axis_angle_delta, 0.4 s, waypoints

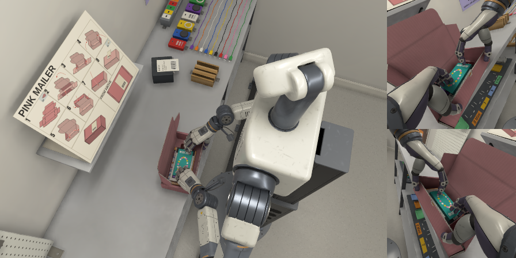R 296 -65 820, 6 29 -96, 73 64 24, 61, tips 15 9 124, 21 84 125, 4 85 125, -13 85 122, -27 87 109. L 284 66 819, 12 -27 -96, -85 47 -24, 62, tips 16 -8 124, 21 -85 126, 4 -85 125, -13 -85 122, -27 -87 109. Base. Camera 164 412 2122, 13 -40 -91, -94 -33 1

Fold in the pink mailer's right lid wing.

right position: 4.2 0.1 0.0; rotation: 0.03 0.04 -1.00 3.6; gripper: 6.0; thumb: 0.0 0.0 0.0; index: 0.0 0.0 0.0; middle: 0.0 -0.1 0.0; ring: 0.0 0.0 0.0; little: 0.0 -0.1 0.0
left position: 4.9 0.1 0.0; rotation: 0.01 -0.01 -1.00 2.9; gripper: 6.0; thumb: -0.1 -0.2 0.0; index: 0.0 0.0 0.0; middle: 0.0 -0.1 0.1; ring: 0.0 0.0 0.0; little: 0.0 0.0 0.0
base: 0.0 0.0 0.0
